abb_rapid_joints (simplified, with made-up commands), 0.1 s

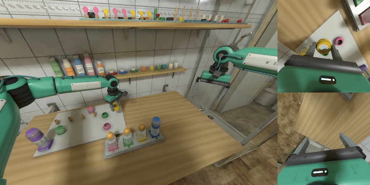R joints 132 54 -122 96 -67 90 -117, 581 -363 1168, 0 0 -100, 47 88 0, 110. L joints 103 35 -109 91 100 -79 113, 640 181 1001, 0 1 -100, -86 52 0, 53. Torso joints 649. Base. Camera 145 2 1459, 83 2 -55, 3 -100 0
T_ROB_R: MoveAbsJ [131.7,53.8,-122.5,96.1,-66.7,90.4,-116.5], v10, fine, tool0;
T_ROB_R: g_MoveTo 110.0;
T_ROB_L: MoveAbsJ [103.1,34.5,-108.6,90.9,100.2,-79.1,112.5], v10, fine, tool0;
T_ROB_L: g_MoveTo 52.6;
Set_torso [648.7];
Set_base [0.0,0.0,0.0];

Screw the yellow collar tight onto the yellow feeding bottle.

T_ROB_R: MoveAbsJ [131.7,53.9,-122.5,96.1,-66.8,90.4,-116.5], v10, fine, tool0;
T_ROB_L: MoveAbsJ [105.6,32.3,-108.3,96.0,101.8,-79.4,121.4], v300, fine, tool0;
T_ROB_L: g_MoveTo 41.2;
Set_base [0.2,0.0,0.0];
